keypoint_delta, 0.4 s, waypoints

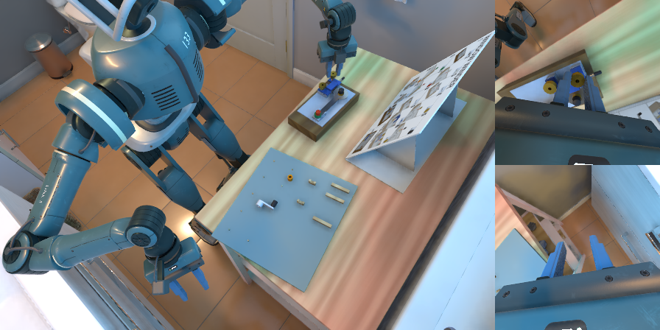R -207 734 126, 23 89 -39, -90 4 -44, 41. L 193 800 815, 0 100 0, 99 0 14, 22. Base. Camera 894, -10 86 51, 99 12 0

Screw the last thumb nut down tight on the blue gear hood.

R500500500 L500508500479500497521500503 B500500500
